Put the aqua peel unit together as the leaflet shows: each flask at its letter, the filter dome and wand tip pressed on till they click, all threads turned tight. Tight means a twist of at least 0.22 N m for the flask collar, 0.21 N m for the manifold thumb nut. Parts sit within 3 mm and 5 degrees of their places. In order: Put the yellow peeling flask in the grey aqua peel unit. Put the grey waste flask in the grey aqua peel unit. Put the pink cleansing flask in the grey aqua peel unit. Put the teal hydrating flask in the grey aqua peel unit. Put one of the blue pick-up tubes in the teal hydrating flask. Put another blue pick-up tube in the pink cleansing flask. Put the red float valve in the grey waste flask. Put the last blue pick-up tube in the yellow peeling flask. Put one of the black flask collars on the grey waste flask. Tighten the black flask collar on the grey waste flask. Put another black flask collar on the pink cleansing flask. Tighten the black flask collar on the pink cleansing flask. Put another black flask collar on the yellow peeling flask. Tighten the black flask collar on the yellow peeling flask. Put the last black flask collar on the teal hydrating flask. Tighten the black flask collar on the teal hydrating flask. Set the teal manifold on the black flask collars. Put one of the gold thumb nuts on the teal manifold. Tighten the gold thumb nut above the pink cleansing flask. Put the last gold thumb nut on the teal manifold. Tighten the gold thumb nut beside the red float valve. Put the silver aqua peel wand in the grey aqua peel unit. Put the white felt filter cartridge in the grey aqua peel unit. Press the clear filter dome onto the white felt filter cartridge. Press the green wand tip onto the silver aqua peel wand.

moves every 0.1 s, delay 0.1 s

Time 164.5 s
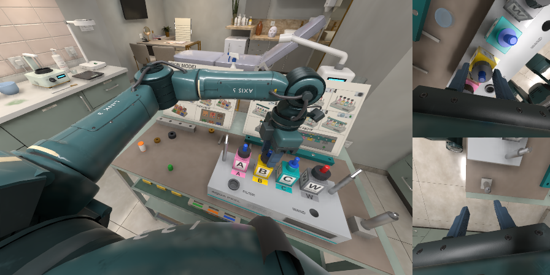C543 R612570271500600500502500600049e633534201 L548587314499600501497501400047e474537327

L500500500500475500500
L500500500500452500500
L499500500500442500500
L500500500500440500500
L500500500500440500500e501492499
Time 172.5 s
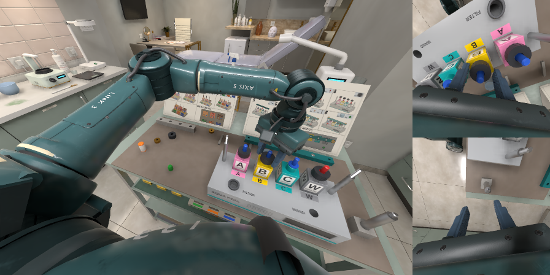C543 R612570271500600500502500600049e633534201 L548588314498600501442498581047e474531327

L500500500500445500482e500491498
L501499500500466500500
L500499500500487500500
L500500500
L500500500500504500500
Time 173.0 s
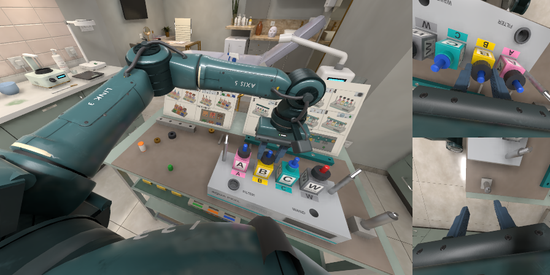C543 R612570271500600500502500600049e633534201 L548588314498600501405498530037e474527326

L500500500500524500500
L500500500500546500490
L500500500500556500500
L500500500500557500500
L500500500500557500500
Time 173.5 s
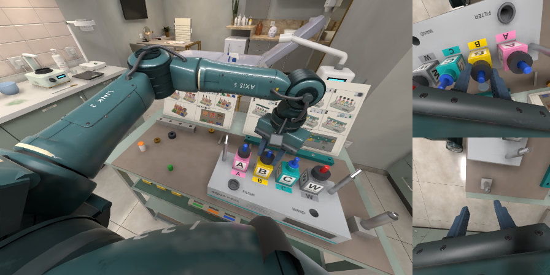C543 R612570271500600500502500600049e633534201 L548588314499600501443498582036e474529326

L499501500500557500500
L499501501500557500500
L499500501500557501500
L500500501500557501500
L500501500500557501500
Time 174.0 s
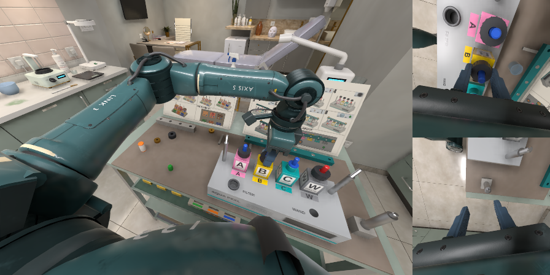C543 R612570271500600500502500600049e633534201 L548588314499600501544500590036e474533327

L500501500500558500500
L500501500500558500500
L500501500500557500500
L500501500500557501500
L500501500500558501500
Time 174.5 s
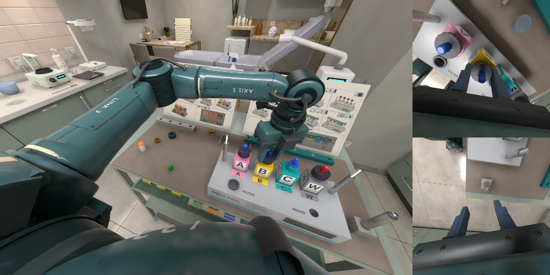C543 R612570271500600500502500600049e633534201 L548588314499600501600501504036e474535327

L499501501500556500500
L499501501500549500500
L500501501500540501500
L500500500500532501500
L500500500500526501500
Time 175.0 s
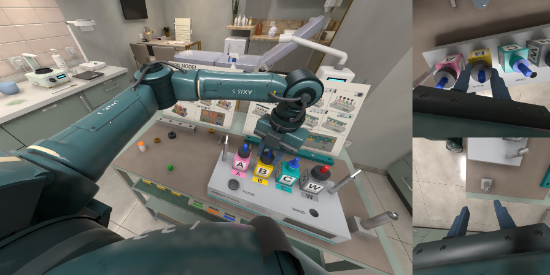C543 R612570271500600500502500600049e633534202 L548588314499600500566501425036e474537327

L500501501501520501500
L500501500501515500500
L499501500500509500500
hold
hold
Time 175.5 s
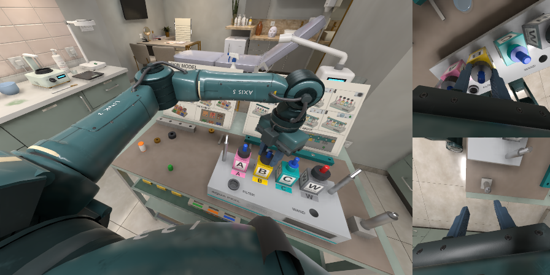C543 R612570271500600500502500600049e633534201 L548588314499600501544501410036e474537327

L499500501500502500513
hold
L500500500
hold
L500498499
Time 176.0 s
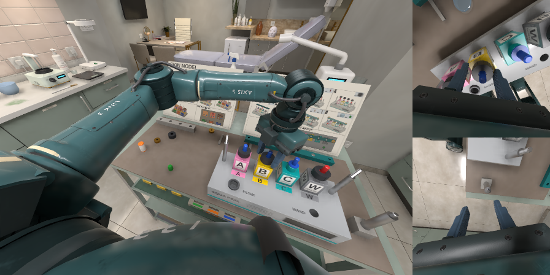C543 R612570271500600500502500600049e633534201 L548588314499600501542501409049e474537327

L500488500500496500500
L497476502500491500509
L487465509500482500500
L475461517500473500500e475477503
L463474526500469500500e464482505
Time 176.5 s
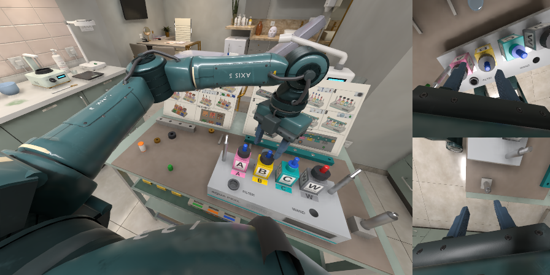C543 R612570271500600500502500600049e633534201 L544577317499600501559501419058e472533328

L455491532500468500500e454496507
L451505534499467500500e450505506
L451513534499468500500
L453519533500468501500
L454521533500468501500
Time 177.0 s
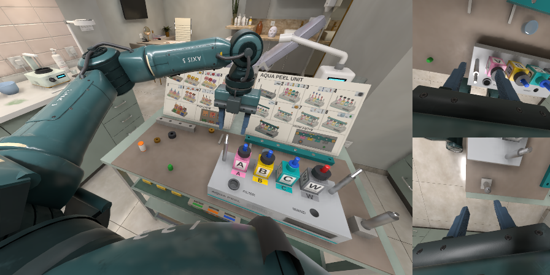C543 R612570271500600500502500600049e633534201 L522574332499600500592501462058e448530330

L454523533500468500500
L454525532500468500500
L454526531500468500500
L455526532501468501500
L455527532501468501500e473507490
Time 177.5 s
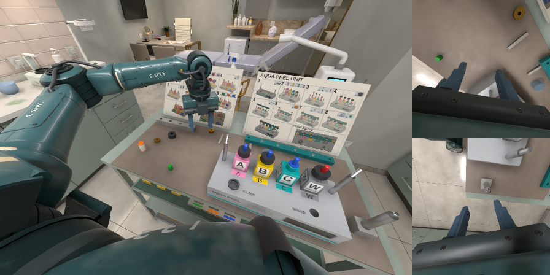C543 R612570271500600500502500600049e633534201 L494589351499600499596501528058e426537327

L455527532500468500500
L455527531500468500500
L455527531500468500500
L457528531501468500500
L459528529501470500500
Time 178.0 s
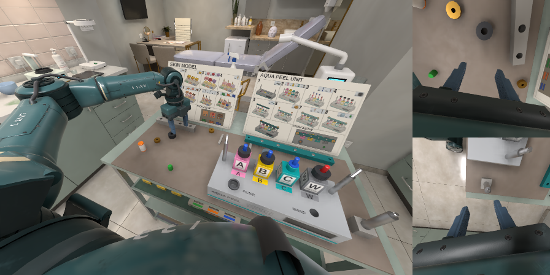C543 R612570271500600500502500600049e633534201 L470603368499600499563501578058e413543322

L470526520500478501500
L482522512500486501500
L494512505501494500500
hold
L500500500
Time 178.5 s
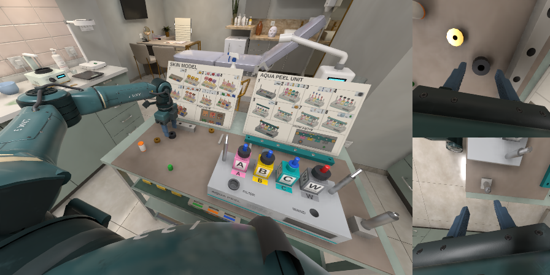C543 R612570271500600500502500600049e633534201 L459614376499600499537501593058e411547320

L500500500500500500500
L500501500
L501504500
L502509499
L501513499
L500514500
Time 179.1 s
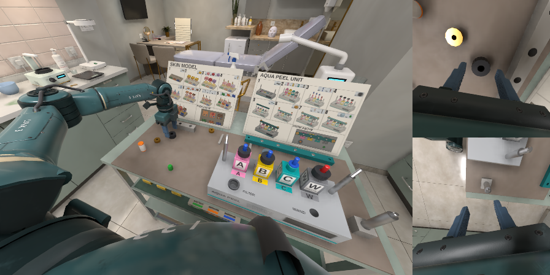C543 R612570271500600500502500600049e633534202 L459615376499600500537501593058e411548320

L500510501
L501506500
hold
L500501500
L500500500500500500471
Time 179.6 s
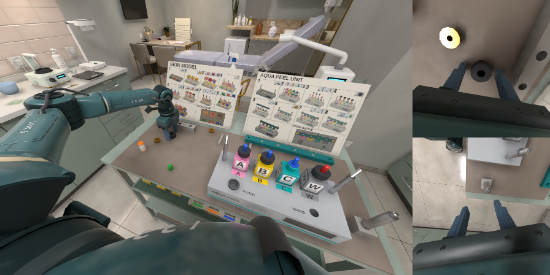C543 R612570271500600500502500600049e633534201 L460621376499600499537501593058e412550321

hold
hold
hold
hold
hold
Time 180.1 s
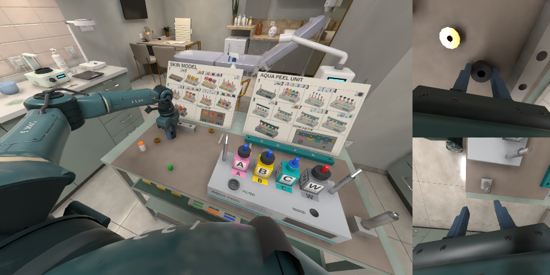C543 R612570271500600500502500600049e633534201 L460621376499600499537501593037e412550321

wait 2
L503490498500496500500
L508480494500491500500
L520473486500483500500
L532470479500475500500
L540470474500470500500e511487507
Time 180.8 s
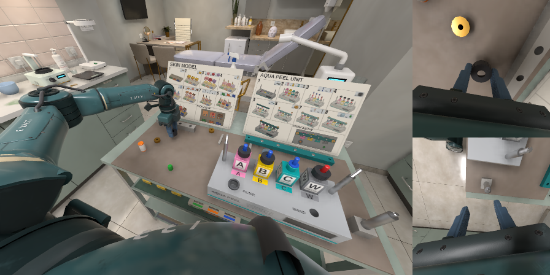C543 R612570271500600500502500600049e633534201 L464613373499600500524500597037e411547321

L543472473499469500500e515487509
L543474472499469500500e518489509
L543475472499469500500e522490510
L544475471500469500500
L544475471500469500500
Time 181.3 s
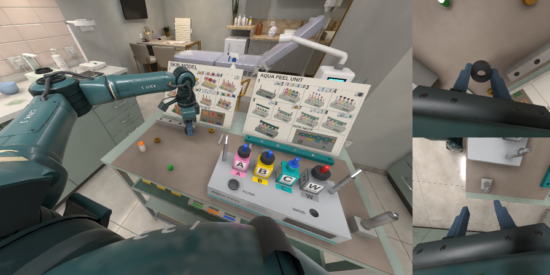C543 R612570271500600500502500600049e633534201 L484600360498600500474500596037e419541325

L544476471500469500500
L544477472500469500500
L544477471500469499500
L544477471499469499500
L545477471499469500500
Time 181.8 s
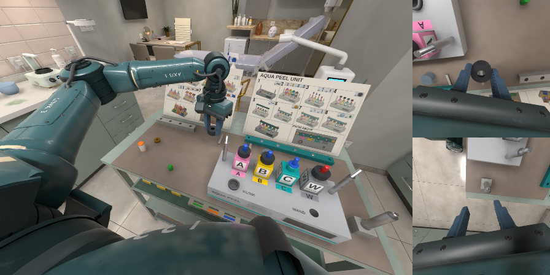C543 R612570271500600500502500600049e633534201 L508587345498600500425498566037e437535330

L545478471500469500500e542480499
L545480471500469500500e542480496
L545481471500469500500e544485494
L546482470500469500500e547485490
L546484469500469500500
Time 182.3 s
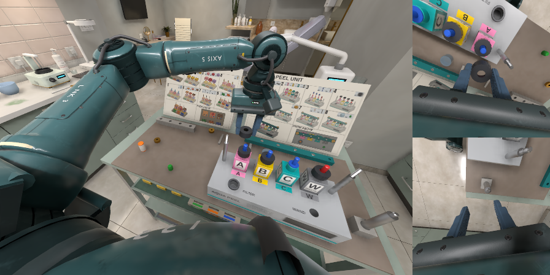C543 R612570271500600500502500600049e633534202 L534574327498600500400498509037e460526329

L547488469500469499500
L546494470500469499500
L542509473500470500500
L535523477500472500500
L521528487500481499500
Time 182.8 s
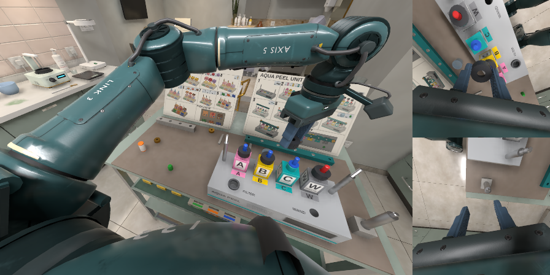C543 R612570271500600500502500600049e633534202 L556569312498600500409499458037e485521319

L507526496500491499500
L500515501
L499505501
hold
hold
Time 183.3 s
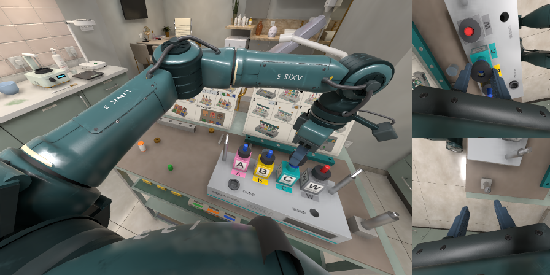C543 R612570271500600500502500600049e633534201 L564580308499600500422499438037e490525318

hold
L500502500
L500503500
L500505500
L500505500
L500506500
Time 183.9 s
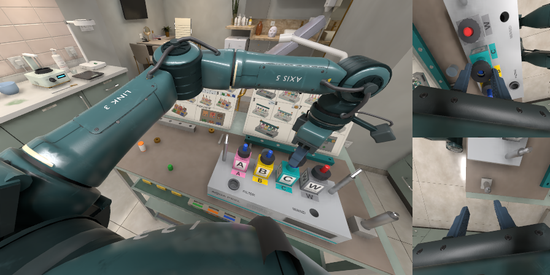C543 R612570271500600500502500600049e633534201 L564581308499600500421499438037e490526318

L500506500
L499506500
L499506500
L500506500
L501505500
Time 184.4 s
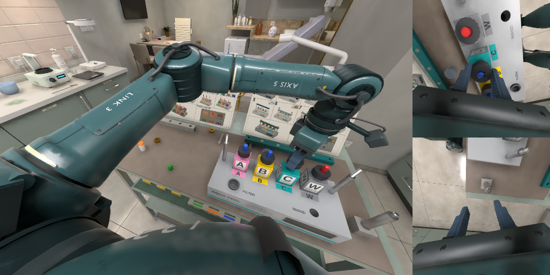C543 R612570271500600500502500600049e633534201 L564584308499600500421499438037e490527319

L501505500
L500503500
L500500500
hold
hold
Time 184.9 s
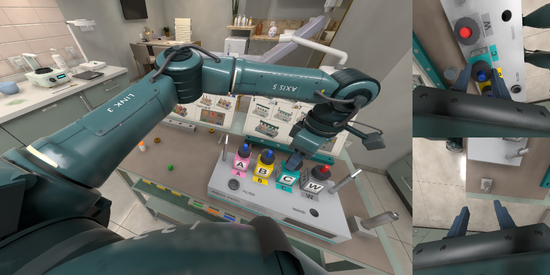C543 R612570271500600500502500600049e633534202 L564586308499600501421499438037e490528319

hold
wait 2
L500500500500523500500
L500501500500546500500
L500501500500555500500
L500501500500556500500
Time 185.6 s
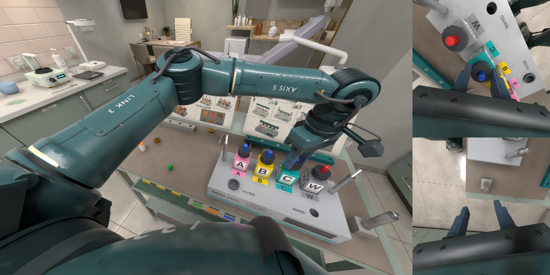C543 R612570271500600500502500600049e633534201 L564586308499600501403499477037e490529319

L500501500500556500500
L500501500500556500500
L499501500500556500500
L499501500500556500500
L499501500500556500500
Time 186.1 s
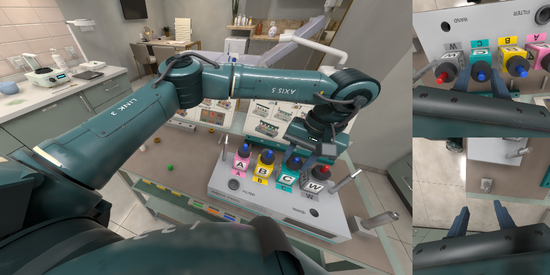C543 R612570271500600500502500600049e633534202 L564586308499600501431499573037e490531319

L500501500500556500500
L500501500500556500500
L499501500500555500500
L499501500500556500500
L500501500500556501500
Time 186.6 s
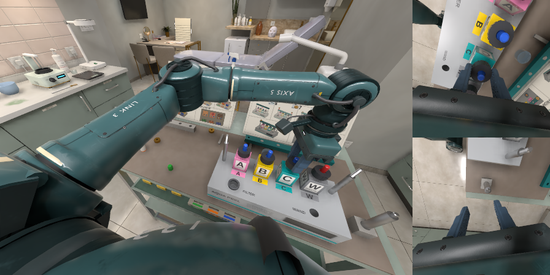C543 R612570271500600500502500600049e633534202 L564586308499600501518499598037e490533320

L500501501500556501500
L499501501500556500500
L499501501500556500500
L499501500500556500500
L500501500500555501500
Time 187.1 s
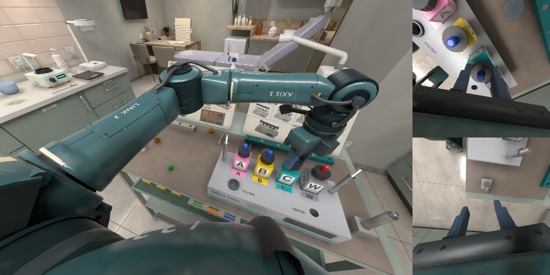C543 R612570271500600500502500600049e633534202 L564586308499600501597501524037e490535320

L500501500500556501500
L500501500500556500500
L499501501500556500500
L499501501500556500500
L500501500500556500500
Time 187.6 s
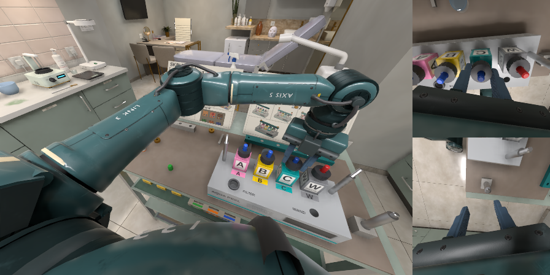C543 R612570271500600500502500600049e633534202 L564586308499600501570501428037e490536320

L500501500500556501500
L500501500500552501500
L500501500500533500500
hold
L500501500500502500500
